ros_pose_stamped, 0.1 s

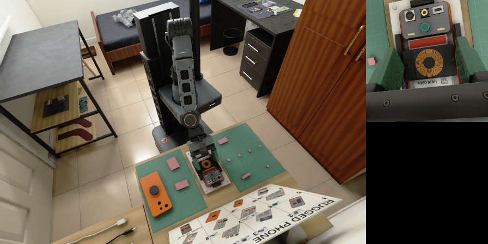R 536 -175 44, 71 -11 -70, -15 -99 -1, 71. Base. Camera 825 -391 749, -58 27 -77, 51 86 -8
pose: {position: {x: 0.5364, y: -0.1747, z: 0.0438}, orientation: {x: 0.918, y: -0.072, z: 0.389, w: 0.028}}
gripper: {position: 0.0711}
base: {forward: 0.0000, left: 0.0000, turn_left: 0.000}

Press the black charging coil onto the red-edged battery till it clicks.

pose: {position: {x: 0.5363, y: -0.1746, z: 0.0387}, orientation: {x: 0.918, y: -0.072, z: 0.389, w: 0.028}}
gripper: {position: 0.0612}
base: {forward: 0.0002, left: 0.0000, turn_left: 0.000}
